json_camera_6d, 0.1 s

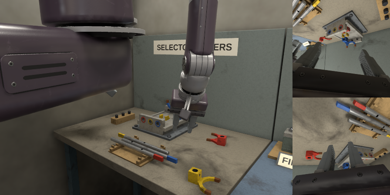R 110 88 674, -6 76 65, -99 -13 6, 34. L -128 -37 859, 75 61 26, -5 -34 94, 94. Camera 345, -1 -97 -22
{"right": {"position": [0.110, 0.088, 0.674], "rotation": [-0.131, 0.640, -0.757, -0.989, -0.132, 0.059], "gripper": 0.034}, "left": {"position": [-0.128, -0.037, 0.859], "rotation": [-0.659, 0.717, 0.229, -0.049, -0.345, 0.937], "gripper": 0.094}}

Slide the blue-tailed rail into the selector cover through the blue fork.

{"right": {"position": [0.107, 0.104, 0.647], "rotation": [0.135, 0.663, -0.736, -0.972, -0.056, -0.228], "gripper": 0.034}, "left": {"position": [-0.127, -0.037, 0.858], "rotation": [-0.658, 0.716, 0.232, -0.045, -0.345, 0.937], "gripper": 0.094}}
